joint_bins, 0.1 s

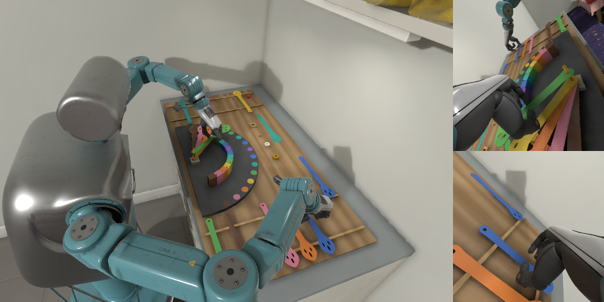R joints 118 44 -102 86 69 -59 50, 700 -253 37, 0 0 -100, 100 -1 0, 13, tips 18 27 107, 17 67 108, 6 43 74. L joints 121 63 -95 123 95 -55 2, 504 179 68, 2 2 -100, -54 84 0, 7, tips 18 -30 106, 18 -61 108, 7 -43 71. Torso joints 124. Base. Camera 301 -587 719, 24 70 -67, 95 -32 1

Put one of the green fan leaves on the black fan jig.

128 128 128 128 128 128 128 33 128 128 128 128 128 128 128 128 128 126 128 127 129 125 130 129 14 128 128 128 128 128 128 128 128 128 128 128 128 128
